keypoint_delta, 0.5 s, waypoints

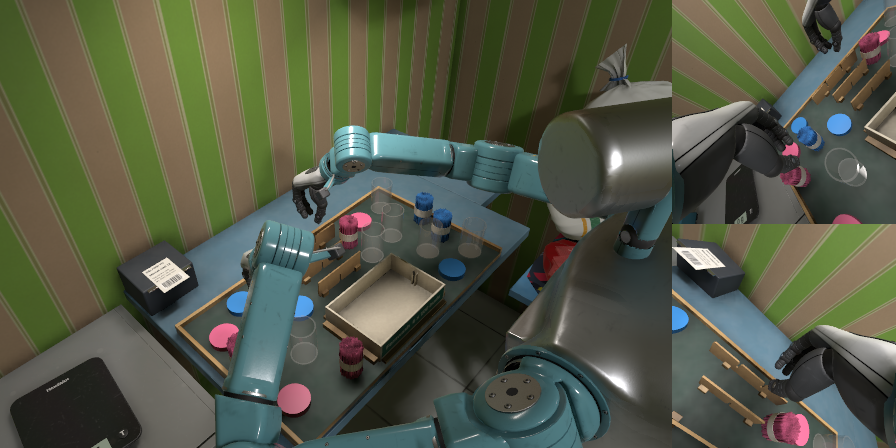R -65 683 850, 1 100 0, -74 1 67, 18, tips 15 30 124, 21 63 126, 4 63 125. L -127 650 585, 1 100 0, 60 -1 -80, 18, tips 15 -30 125, 21 -63 126, 4 -64 125. Base. Camera 824, -1 64 77, 100 2 0

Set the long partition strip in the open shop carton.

R477545500499500496494499503t500500500i500500500m500500500 L500500500502500496497500503t500500500i500500500m500500500 B500500500
